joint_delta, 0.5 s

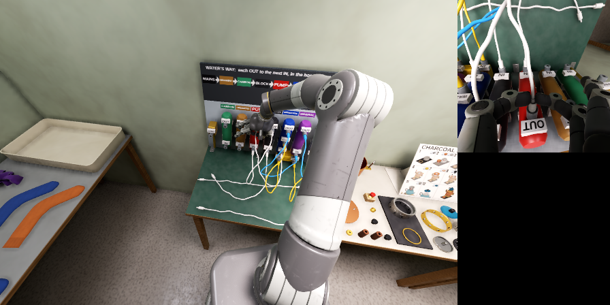R joints 34 39 31 95 -30 37 -77, 722 -97 1041, 34 6 -94, 30 94 17, 3, tips 0 -16 157, 30 98 175, 0 11 159, -30 104 173. Torso joints 845. Base. Head -8 48. Camera 15 147 1713, 66 -9 -74, -14 -99 0

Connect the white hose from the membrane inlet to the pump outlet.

R503489502515503494503497t500504499i500496502m500493498r500504497 B501500499
